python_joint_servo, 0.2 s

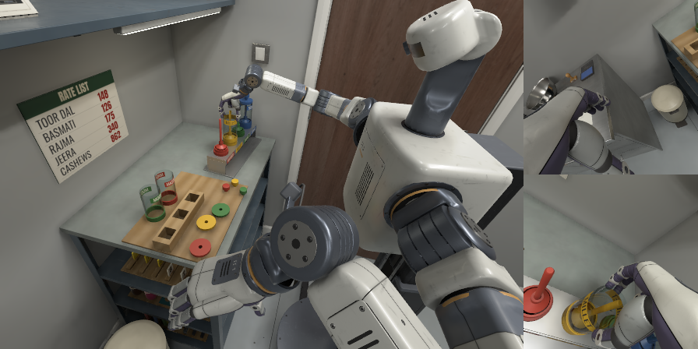R joints 28 72 -13 90 57 -73 28, 550 -573 1076, -1 0 -100, 92 -40 -1, 60, tips 14 8 125, 24 83 125, 6 83 125, -9 40 59, -21 41 53. L joints 121 88 -97 139 -100 82 -127, 400 310 1185, 0 0 -100, -100 0 0, 96, tips 15 12 123, 21 -106 124, 4 -106 125, -13 -107 122, -28 -104 102. Torso joints 778. Base. Camera 350 499 1589, 2 -79 -61, -99 -9 7
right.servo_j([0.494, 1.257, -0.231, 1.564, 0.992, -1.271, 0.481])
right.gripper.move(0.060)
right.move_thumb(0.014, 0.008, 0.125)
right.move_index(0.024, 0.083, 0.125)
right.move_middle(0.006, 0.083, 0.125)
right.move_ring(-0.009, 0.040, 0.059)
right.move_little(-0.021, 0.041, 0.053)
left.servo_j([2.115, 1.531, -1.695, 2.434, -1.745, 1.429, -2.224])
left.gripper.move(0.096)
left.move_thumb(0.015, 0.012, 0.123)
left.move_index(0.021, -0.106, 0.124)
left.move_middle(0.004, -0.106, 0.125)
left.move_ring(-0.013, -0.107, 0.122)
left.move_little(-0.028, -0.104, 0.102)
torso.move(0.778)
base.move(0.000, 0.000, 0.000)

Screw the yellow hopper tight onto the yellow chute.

right.servo_j([0.635, 1.143, -0.329, 1.591, 0.668, -1.563, 0.967])
right.gripper.move(0.045)
right.move_thumb(0.016, 0.026, 0.123)
right.move_index(0.023, 0.074, 0.125)
right.move_middle(0.006, 0.074, 0.124)
right.move_ring(-0.010, 0.041, 0.057)
right.move_little(-0.021, 0.041, 0.051)
left.servo_j([2.115, 1.530, -1.695, 2.433, -1.747, 1.428, -2.225])
